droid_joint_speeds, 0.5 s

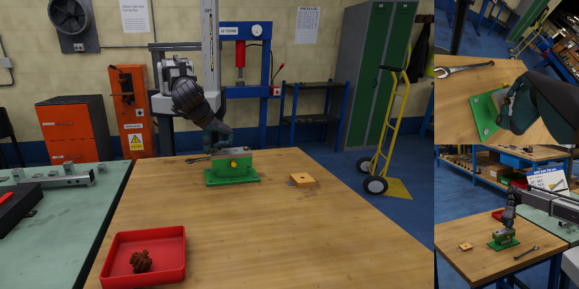R joints -21 87 207 32 -106 -118, 595 298 96, 0 0 -100, -79 61 0, 6, tips 17 30 104, 18 65 105, 6 36 86, -9 31 78, -18 32 70. Torso joints 709. Base. Camera 1295 414 394, -92 -15 -36, -15 99 -2

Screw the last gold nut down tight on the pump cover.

[0.00, 0.00, -0.001, 0.00, 0.01, 0.01, 0.97, 0.001, 0.000, 0.000, 0.002, -0.012, -0.003, 0.000, 0.000, 0.000, 0.000, 0.000, 0.000, 0.000, 0.000, 0.000, 0.000, 0.000, 0.000, 0.000]
